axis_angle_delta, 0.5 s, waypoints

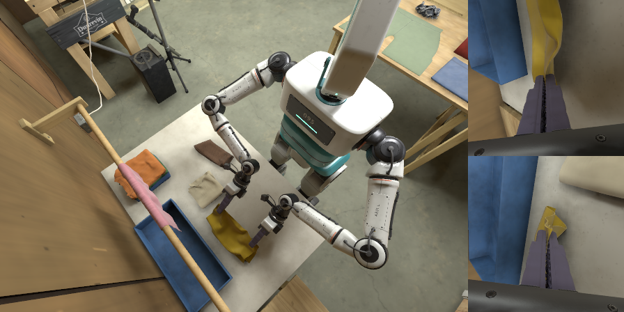R 545 -31 77, 73 8 -68, -67 -7 -74, 3. L 524 168 75, 73 8 -68, -67 -7 -74, 2. Base. Camera 611 214 1152, -24 -35 -91, -78 62 -4

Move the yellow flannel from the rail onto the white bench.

right position: -4.1 -0.4 -2.6; rotation: -0.02 -1.00 0.02 2.3; gripper: 0.0
left position: -4.0 -0.5 -2.6; rotation: 0.21 -0.98 -0.01 2.3; gripper: 0.0
base: 0.0 0.0 0.0
